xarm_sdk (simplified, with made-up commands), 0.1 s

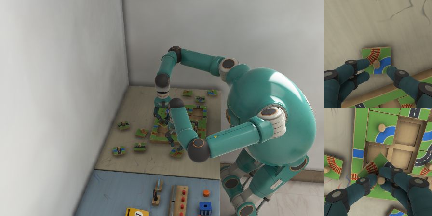R 453 -196 80, 0 0 -100, -99 13 0, 3, tips 0 -9 146, 12 10 147, -12 11 147. L 429 -15 48, 0 0 -100, 67 -74 0, 26, tips 0 22 146, 12 -21 147, -12 -21 146. Base. Camera 755 1311 1199, -16 -81 -56, -98 21 -2
right.set_servo_cartesian([453.2, -195.8, 80.3, 179.7, 0.1, -97.7])
right.set_gripper_position(17)
right.move_thumb(0.0, -9.4, 145.7)
right.move_index(11.5, 10.0, 147.1)
right.move_middle(-11.5, 10.5, 147.1)
left.set_servo_cartesian([428.8, -14.5, 48.0, -180.0, 0.1, 42.0])
left.set_gripper_position(176)
left.move_thumb(0.0, 22.2, 145.7)
left.move_index(11.5, -21.0, 146.7)
left.move_middle(-11.5, -21.0, 146.1)
base.move(0.0, 0.0, 0.0)

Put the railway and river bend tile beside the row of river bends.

right.set_servo_cartesian([420.1, -195.5, 81.3, 179.7, 0.1, -75.7])
right.set_gripper_position(1)
right.move_thumb(0.0, -6.8, 144.5)
right.move_index(11.5, 8.1, 146.4)
right.move_middle(-11.5, 8.6, 146.3)
left.set_servo_cartesian([429.4, -15.1, 47.6, -180.0, -0.1, 42.0])
left.set_gripper_position(179)
left.move_thumb(0.0, 22.3, 145.7)
left.move_index(11.5, -21.1, 146.6)
left.move_middle(-11.5, -21.1, 146.0)
